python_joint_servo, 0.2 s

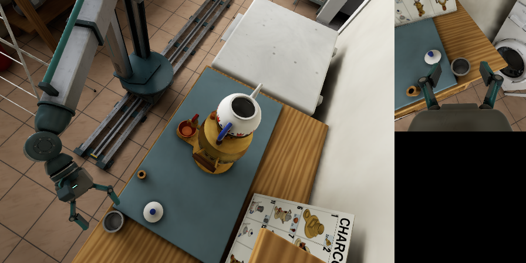R joints 68 85 228 228 52 -52 112, 569 -917 102, 79 -31 -53, -36 -93 0, 82. Torso joints 658. Camera 746 -832 718, -10 39 -91, 88 47 11
arm.servo_j([1.189, 1.489, 0.228, 0.228, 0.906, -0.901, 1.957])
arm.gripper.move(0.082)
torso.move(0.658)

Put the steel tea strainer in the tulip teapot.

arm.servo_j([1.182, 1.476, 0.231, 0.232, 0.911, -0.887, 1.949])
